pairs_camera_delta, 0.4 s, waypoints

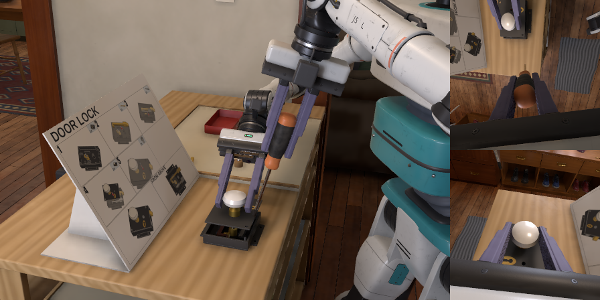R 19 109 1066, -24 84 -49, -96 -13 25, 51. L 89 -7 871, -26 87 41, 96 28 1, 29. Base. Camera 610, 2 -91 -40

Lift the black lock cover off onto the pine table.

R: position x=+31 y=-49 z=+95 rotation rx=-0.2 ry=-0.1 rz=+0.0 grip=-10 | L: position x=+0 y=-1 z=+0 rotation rx=+0.0 ry=+0.0 rz=+0.0 grip=-27 | base forward=+0 left=+0 turn_left=+0.0
